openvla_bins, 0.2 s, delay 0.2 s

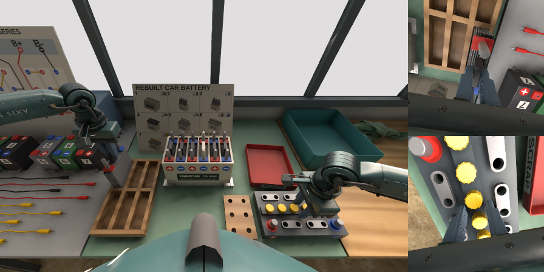R 298 224 496, 0 73 69, 0 -69 73, 31. L -307 59 531, 0 73 68, -100 0 0, 12. Base. Head 0 43. Camera 563, 0 -72 -69

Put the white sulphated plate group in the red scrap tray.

111 108 121 129 110 111 71 128 114 114 128 128 128 0 128 128 128 128 128
